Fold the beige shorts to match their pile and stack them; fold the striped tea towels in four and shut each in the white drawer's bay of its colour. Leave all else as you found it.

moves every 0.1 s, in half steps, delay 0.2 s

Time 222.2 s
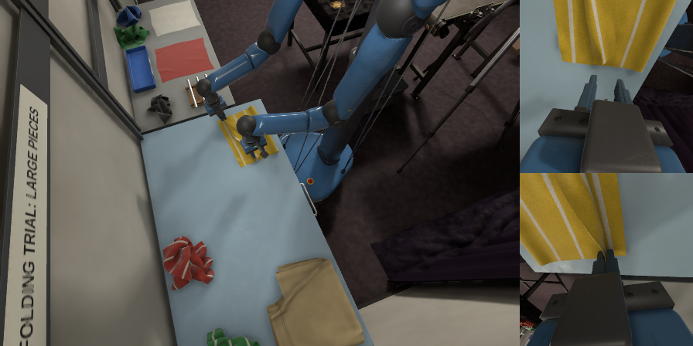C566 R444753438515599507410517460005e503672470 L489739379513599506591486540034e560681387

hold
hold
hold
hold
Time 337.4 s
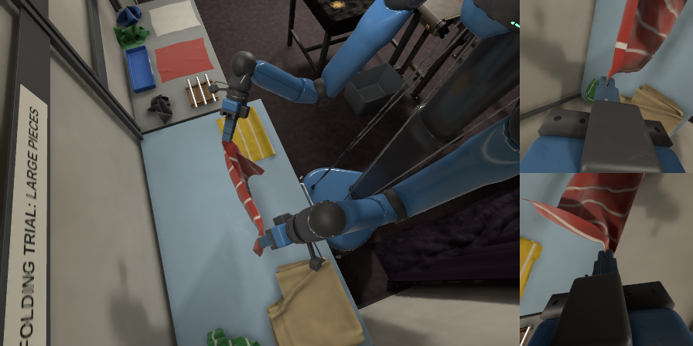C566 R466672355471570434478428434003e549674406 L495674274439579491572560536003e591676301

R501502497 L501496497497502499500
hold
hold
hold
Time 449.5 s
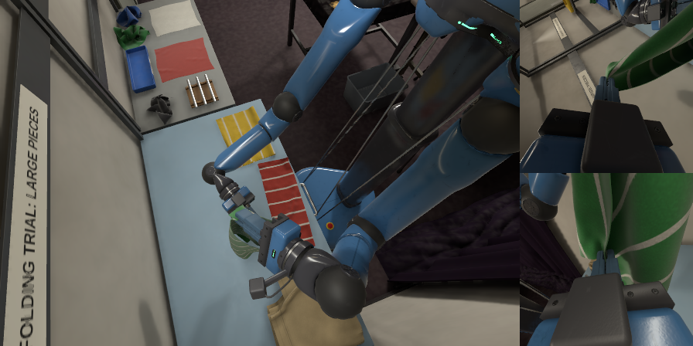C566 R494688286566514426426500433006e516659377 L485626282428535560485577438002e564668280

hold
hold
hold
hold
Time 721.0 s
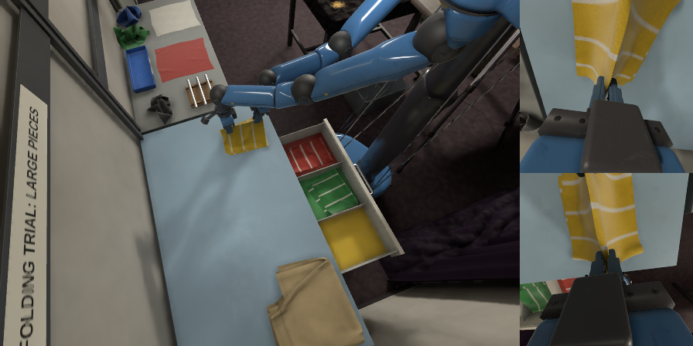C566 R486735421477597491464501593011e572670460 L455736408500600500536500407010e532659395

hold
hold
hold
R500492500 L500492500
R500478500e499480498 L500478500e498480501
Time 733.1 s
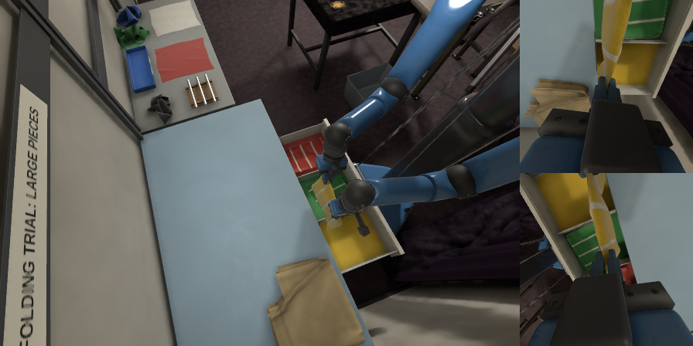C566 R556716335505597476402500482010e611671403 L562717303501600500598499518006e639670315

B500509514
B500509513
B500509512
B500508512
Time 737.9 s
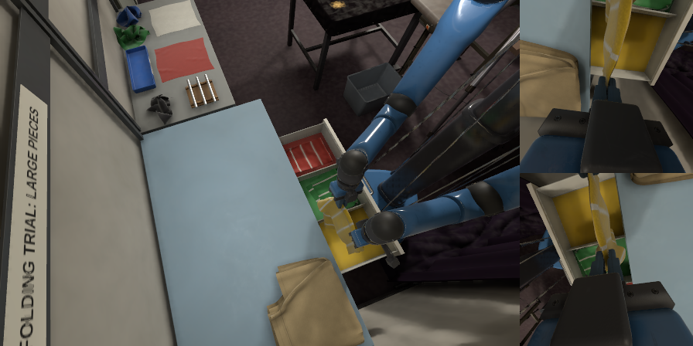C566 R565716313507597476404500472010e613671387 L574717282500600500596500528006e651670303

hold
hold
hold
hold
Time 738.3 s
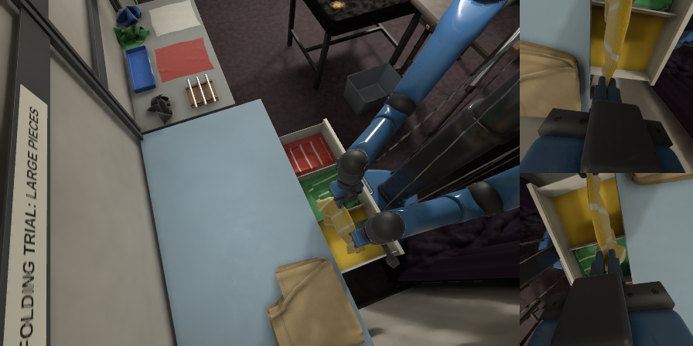C566 R565716313507597476404500472010e613671387 L575717282500600500596500528006e651670303

hold
hold
hold
hold
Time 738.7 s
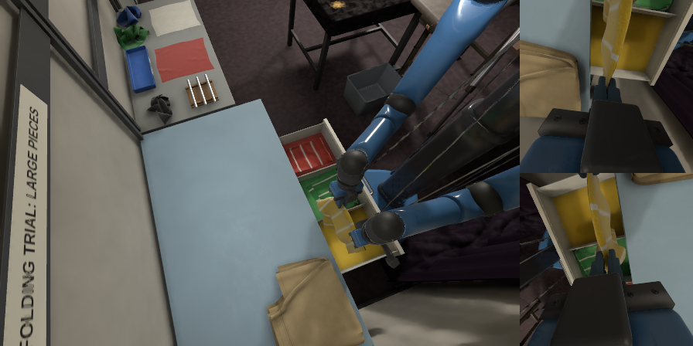C566 R565716313507597476404500472010e613671387 L574717282500600500596500528006e651670303

hold
hold
hold
L503500501501500497500
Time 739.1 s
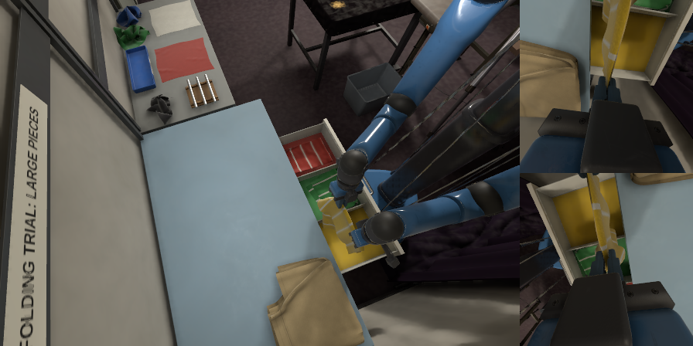C566 R565716313507597476404500472010e613671387 L575717282500600500596500528006e651670303

hold
hold
hold
hold
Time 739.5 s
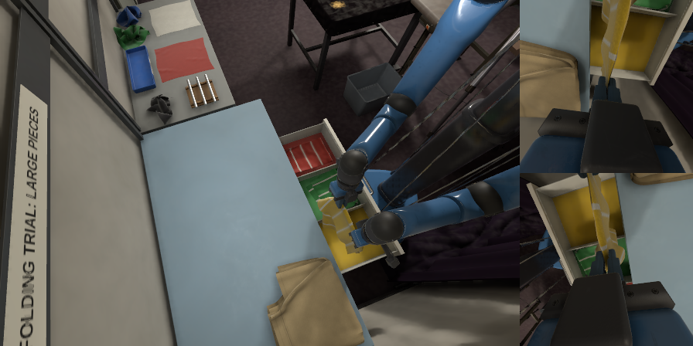C566 R565716313507597476404500472010e613671387 L575718282501600500596499528006e651670303

hold
hold
hold
hold
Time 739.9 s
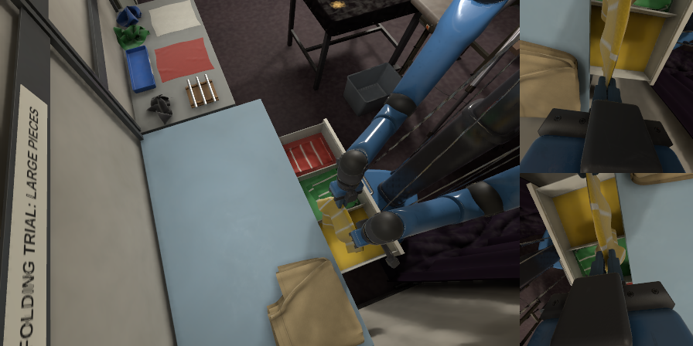C566 R565716313507597476404500472010e613671387 L575718282501600500596499528006e651670303

hold
hold
L496498500500500504500
hold
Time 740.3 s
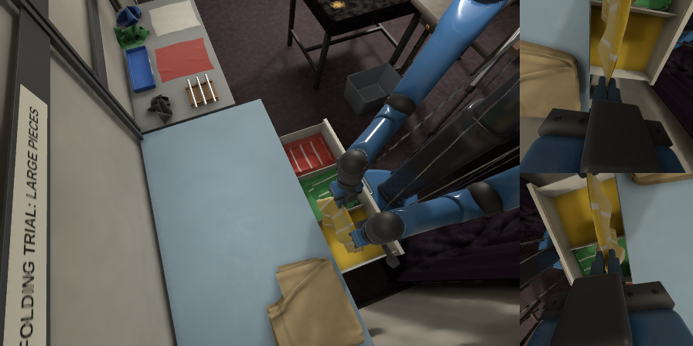C566 R565716313507597476404500472010e613671387 L575718282502600500596498528006e650670303

hold
hold
hold
hold
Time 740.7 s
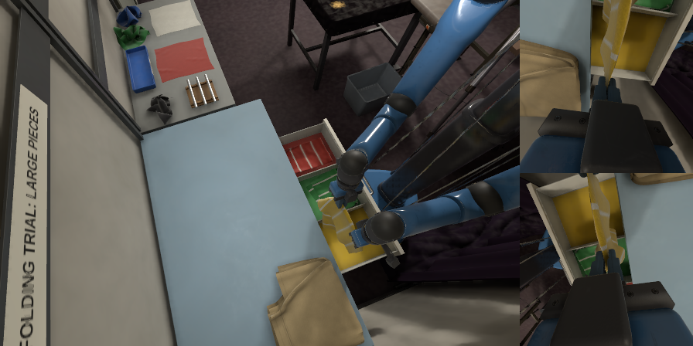C566 R565716313507597476404500472010e613671387 L575717282500600500596500528006e651670303

hold
L501500502500500500500
hold
hold
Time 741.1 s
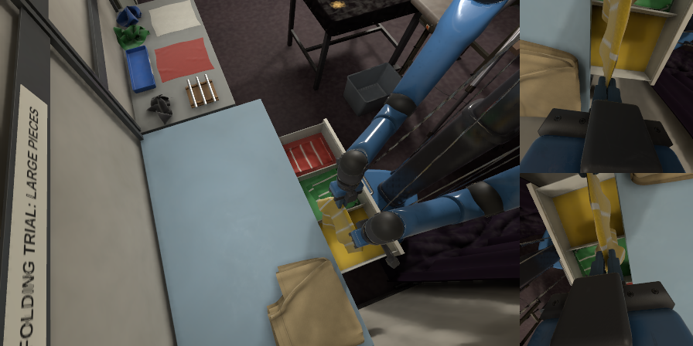C566 R565716313507597476404500472010e613671387 L574717282500600500596500528006e651670303

hold
hold
hold
hold
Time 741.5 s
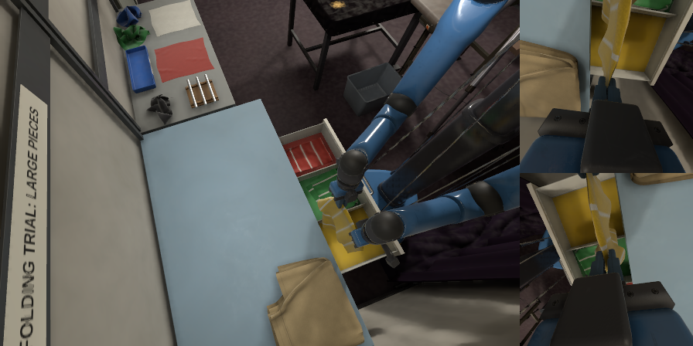C566 R565716313507597476404500472010e613671387 L575717282500600500596500528006e651670303

hold
hold
hold
hold
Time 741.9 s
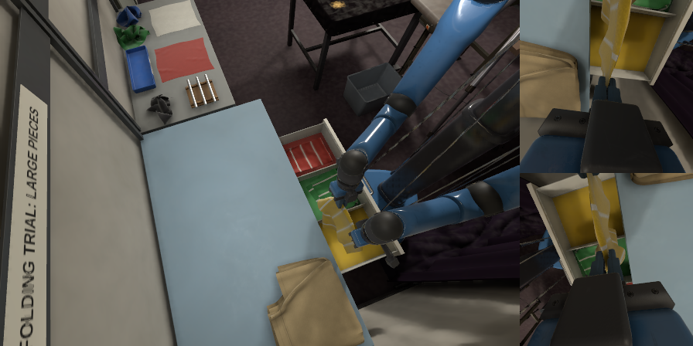C566 R565716313507597476404500472010e613671387 L575717282501600500596499528006e650670303

hold
hold
hold
hold
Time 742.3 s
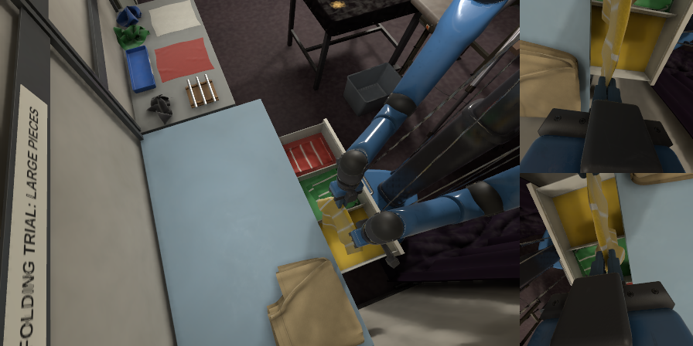C566 R565716313507597476404500472010e613671387 L575717282500600500596500528006e651670303

hold
hold
hold
hold
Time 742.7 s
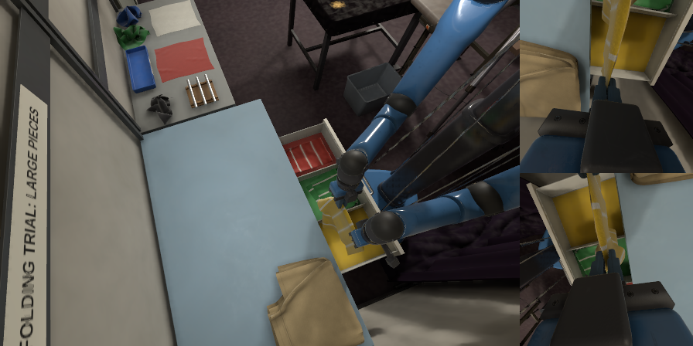C566 R565716313507597476404500472010e613671387 L575718282502600500596498528006e651670303

hold
hold
hold
hold
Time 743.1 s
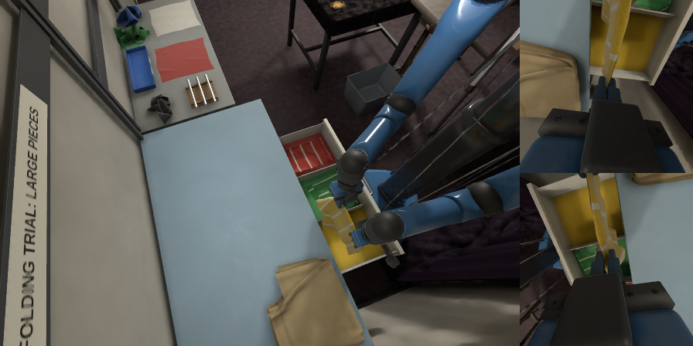C566 R565716313507597476404500472010e613671387 L575717282500600500596500528006e651670303

hold
hold
hold
hold
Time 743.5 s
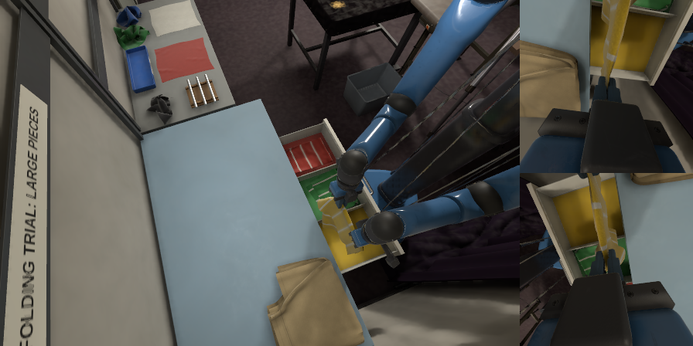C566 R565716313507597476404500472010e613671387 L575718282500600500596500528006e651670303

hold
hold
hold
hold
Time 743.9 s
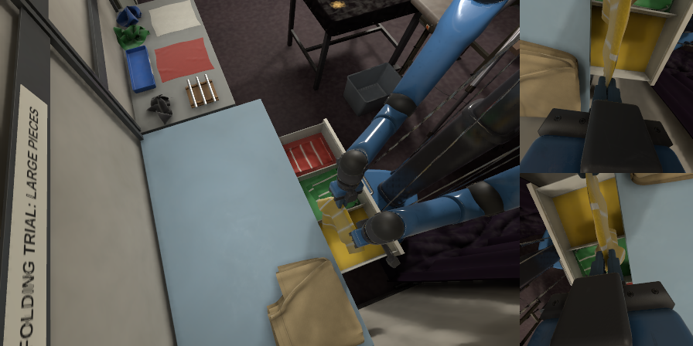C566 R565716313507597476404500472010e613671387 L575718282500600500596500528006e651670303

B500498499
B499490494
B498478487
B497467481
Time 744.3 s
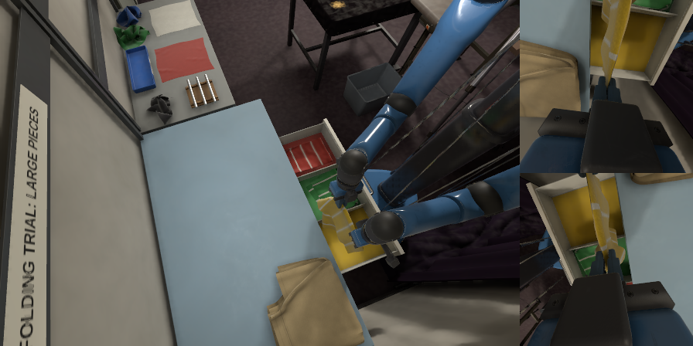C566 R565716314507597477404500472010e613671387 L574718282500600500596500528006e651670303

B496459475
B494453472
L499498507 B494450470
B495451471
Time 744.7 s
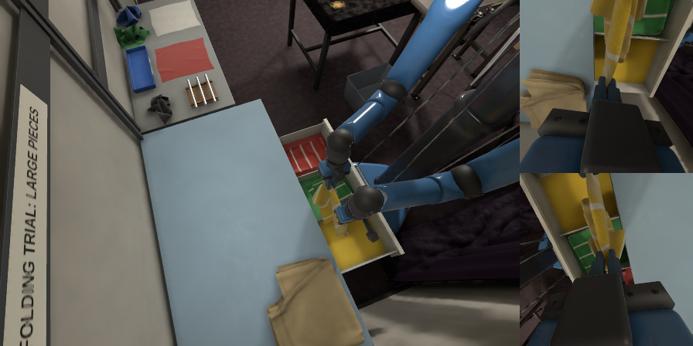C566 R556717336506597476402500478010e609671403 L563718304499600500598501522006e642670317

B495455473
B495462477
B497472482
B499482489
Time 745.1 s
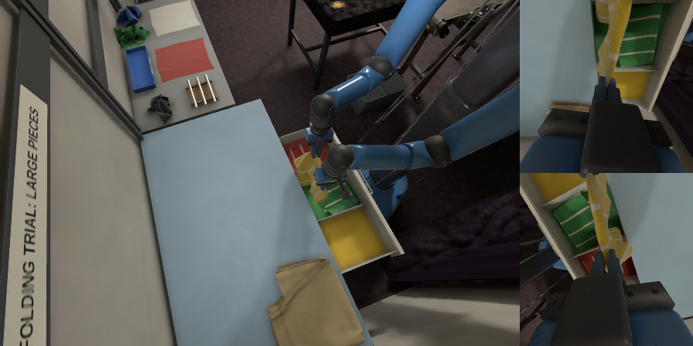C566 R546716367504597475401500487010e605671429 L550717334500600499599500514006e630670340

B500492495
B505490495
B513479489
B520466484
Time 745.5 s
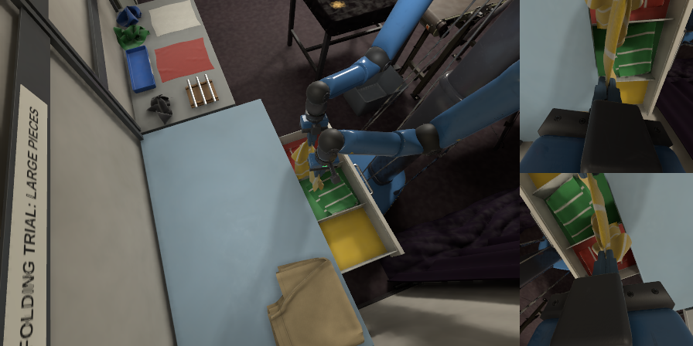C566 R543716377503597475401500490003e604671440 L547717345500600499599500510006e626670350

B524459480
B525457479
B522462481
B516473487
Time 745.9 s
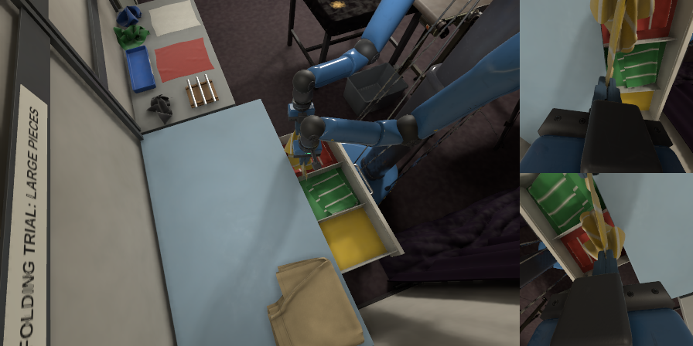C566 R529716394501597476400500495003e594671452 L531717361500600500600500505006e612670362

B507488494
hold
hold
hold
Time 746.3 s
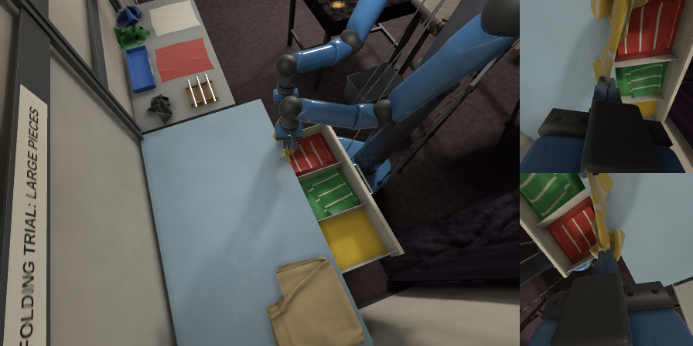C566 R519717408501597475400501498003e585671465 L519718375501600499600499502006e599670374

hold
hold
hold
hold
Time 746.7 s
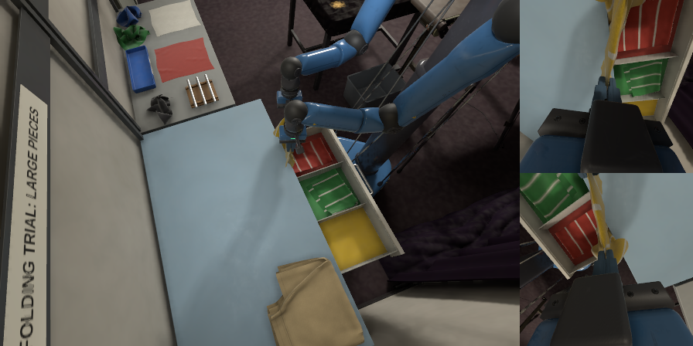C566 R521716406501597476400500498003e586671464 L522717373500600500600500502006e601670373

hold
hold
B500500500
hold
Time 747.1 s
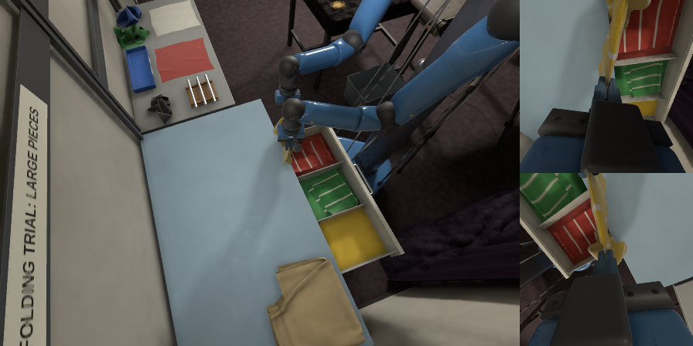C566 R520716407501597475400500498003e586671465 L521717374500600500600500502006e600670374

hold
hold
hold
hold
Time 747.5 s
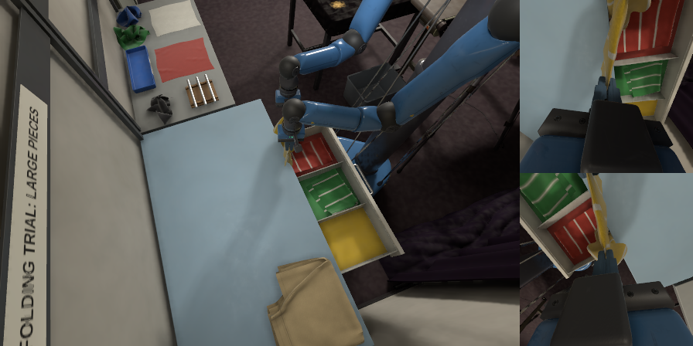C566 R520717407501597475400500498003e586671465 L521717374500600500600500502006e600670374

hold
hold
hold
hold
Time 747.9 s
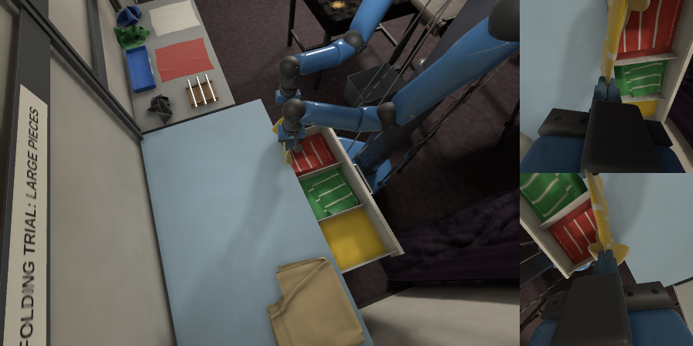C566 R520716407501597475400500498003e586671465 L521717374500600500600500502006e600670374

hold
hold
hold
hold
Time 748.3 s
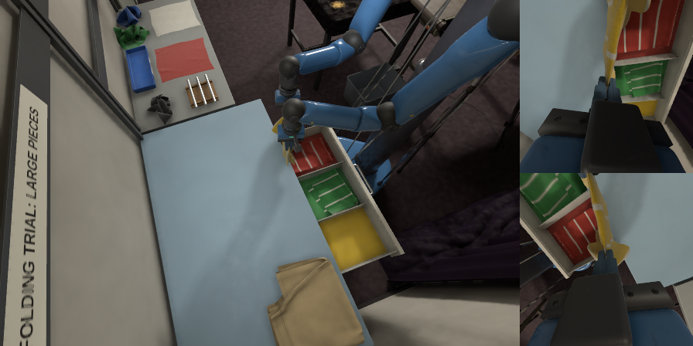C566 R520716407501597475400500498003e586671465 L521718374500600500600500502006e600670374

hold
hold
hold
hold
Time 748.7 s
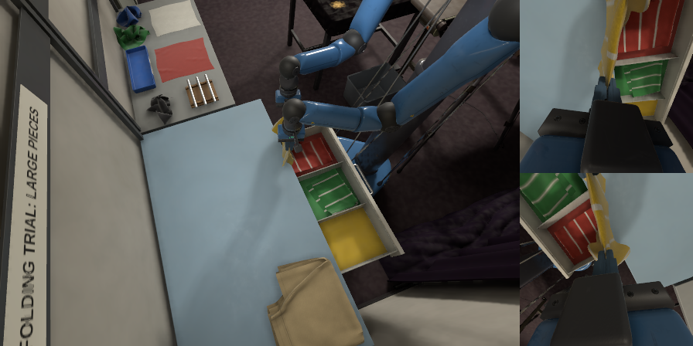C566 R520716407501597475400500498003e586671465 L521717374500600500600500502006e600670374

hold
hold
hold
hold
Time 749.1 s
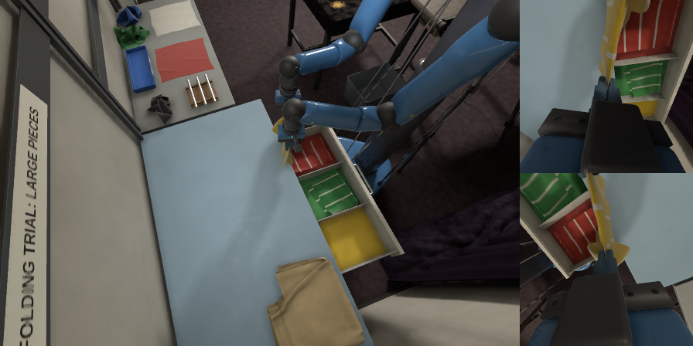C566 R520716407501597475400500498003e586671465 L521717374500600500600500502006e600670374

hold
hold
hold
hold
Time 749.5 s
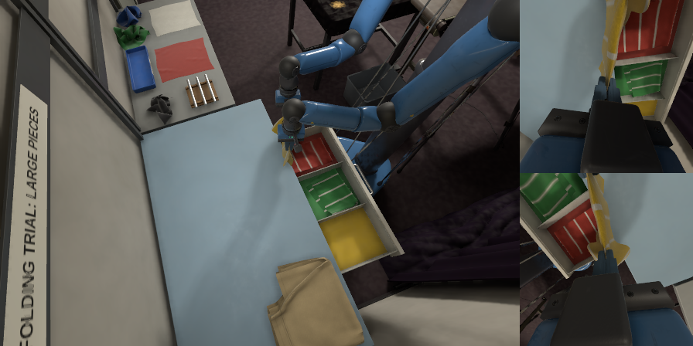C566 R520716407501597475400500498003e586671465 L521717374500600500600500502006e600670374

hold
hold
hold
hold
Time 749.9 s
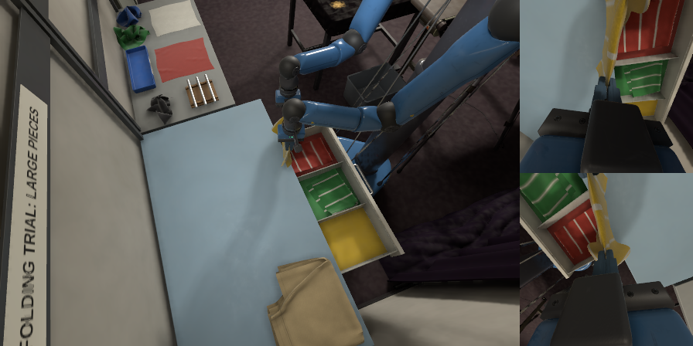C566 R520716407501597475400500498003e586671465 L521717374500600500600500502006e600670374

hold
hold
hold
hold
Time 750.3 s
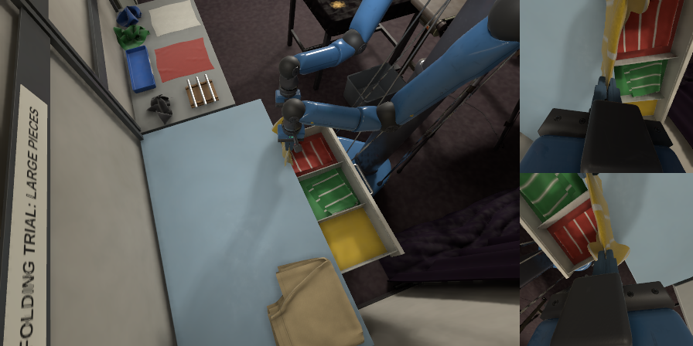C566 R520716407501597475400500498003e586671465 L521717374501600500600499502006e600670374

hold
hold
hold
hold
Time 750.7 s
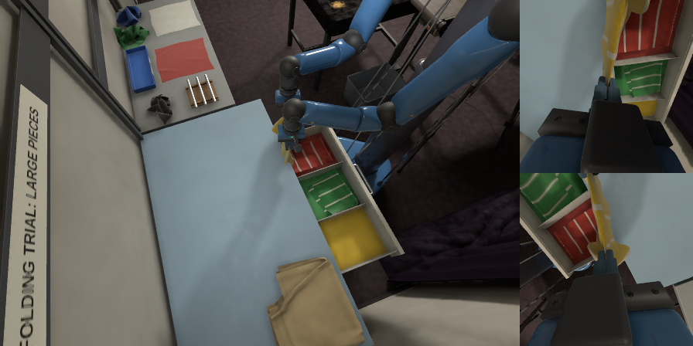C566 R520716407501597475400500498003e586671465 L521717374500600500600500502006e600670374

hold
hold
hold
hold
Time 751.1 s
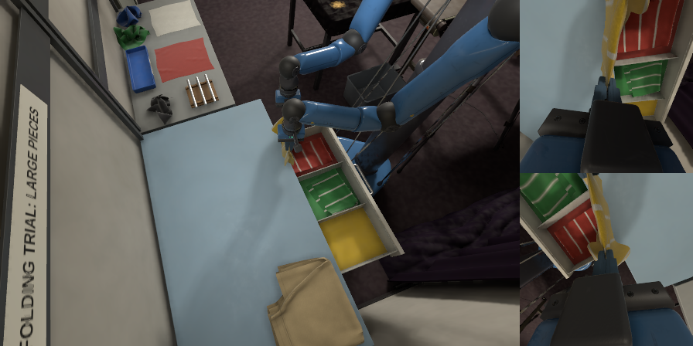C566 R520716407501597475400500498003e586671465 L521717374500600500600500502006e600670374

hold
hold
hold
hold
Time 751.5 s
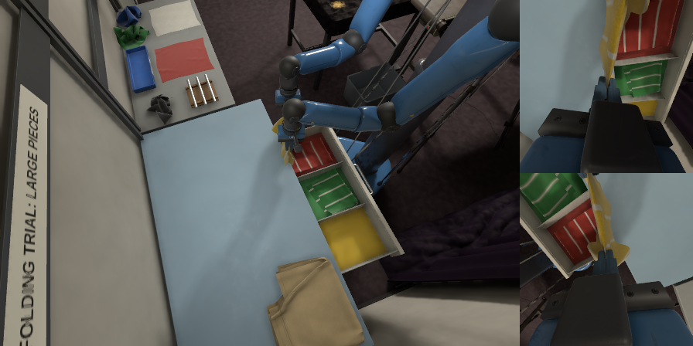C566 R520716407501597475400500498003e586671465 L521717374500600500600500502006e600670374

hold
hold
hold
hold
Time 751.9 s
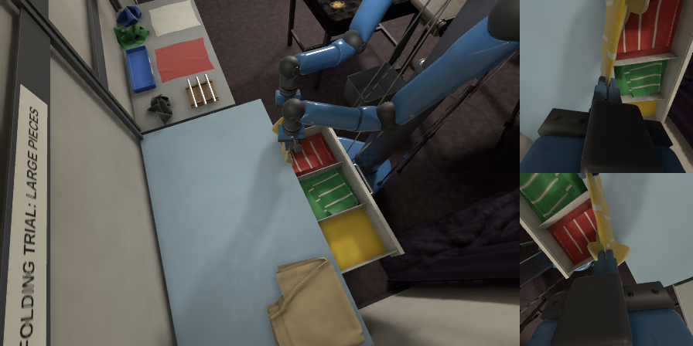C566 R520716407501597475400500498003e586671465 L521717374501600500600499501006e600670374

hold
hold
hold
hold
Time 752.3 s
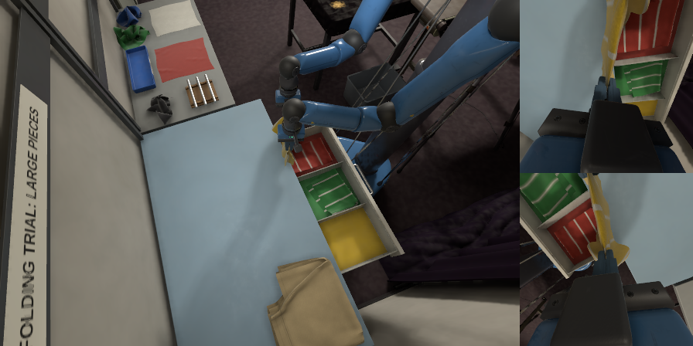C566 R520716407501597475400500498003e586671465 L521717374500600500600500502006e600670374

hold
hold
hold
hold
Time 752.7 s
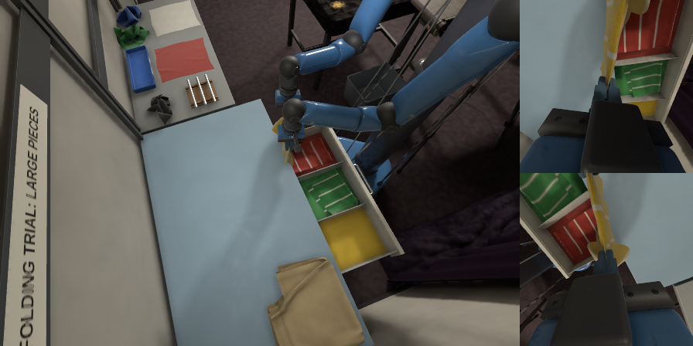C566 R520716407501597475400500498003e586671465 L521717374500600500600500502006e600670374

hold
hold
hold
hold
hold
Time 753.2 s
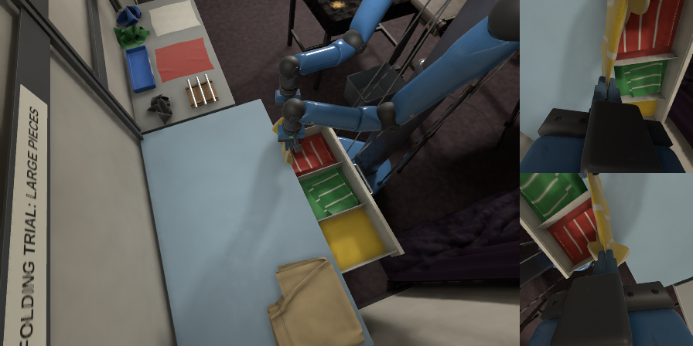C566 R520716407501597475400500498003e586671465 L521717374500600500600500502006e600670374

hold
hold
hold
hold
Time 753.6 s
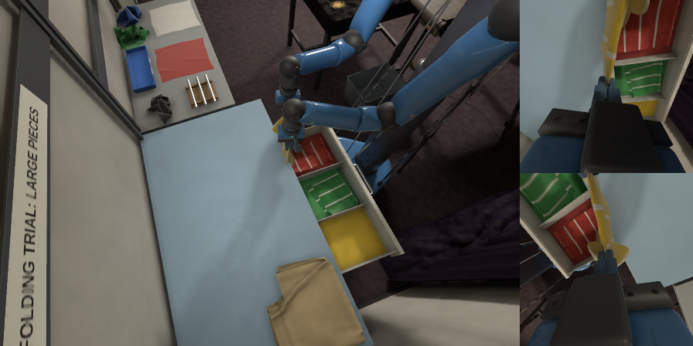C566 R520716407501597475400500498003e586671465 L521717374500600500600500502006e600670374

hold
hold
hold
hold
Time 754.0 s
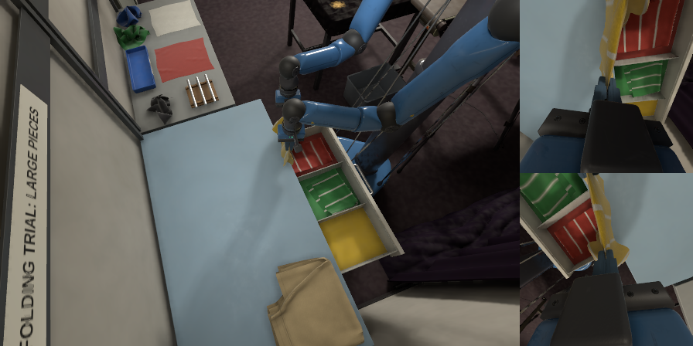C566 R520716407501597475400500498003e586671465 L521717374500600500600500502006e600670374

hold
R500494500501500502500 L500494500
R500488500500498504500 L502486499500498504500
R499478498499496507500 L502476499499496510500
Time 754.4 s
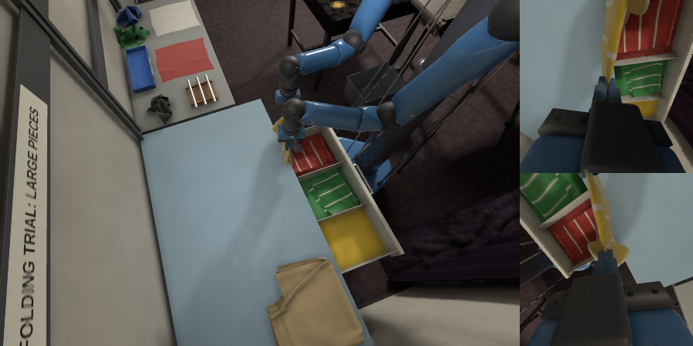C566 R520716407501597475400500498003e586671465 L521717374500600500600500502006e600670374

R498468496499494512500 L503468496499494512500
R494460494500492516500 L503462494500492516500
R491456491500492516500 L500458491500490516500
R485454485500490516500 L497456486500490516500
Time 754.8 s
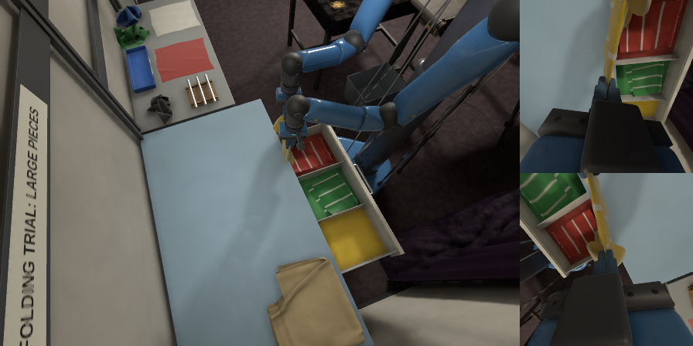C566 R519712406496597475400494495003e587671465 L521713373495600499600505504006e603671374

R480454479499490514500 L493454479499490514500
R473456471499490512500 L487456471499490510500
R467458461498490508500 L480458463498490508500
R466470455498490505500 L474470457498490505500
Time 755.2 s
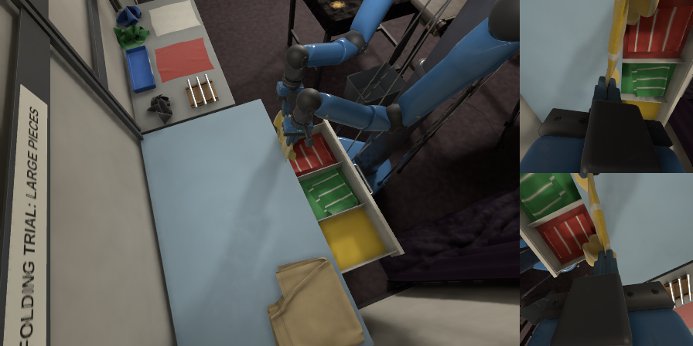C566 R517702403486595474402482488003e586671463 L521703370482598498598518512006e606672373

R465482453499490503500 L475482454499490503500
R467490452501490497500 L477492453498490496500
R467496452502490495500 L477496453500490496500
R468498449501492493500 L478498451502490492500
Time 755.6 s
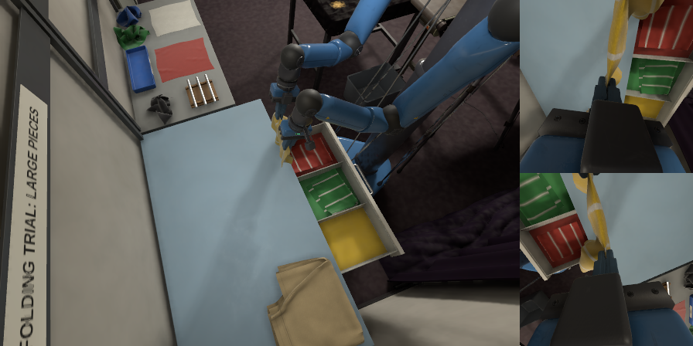C566 R509695394484594472404478481003e578667456 L516696361478598495596522519006e602670371

R467498447501492490500 L479500448503492489500
R467498447503492489500 L478500451503492489500
R468500449504492486500 L479500452502492487500
R473504453504494486500 L479504457502494487500
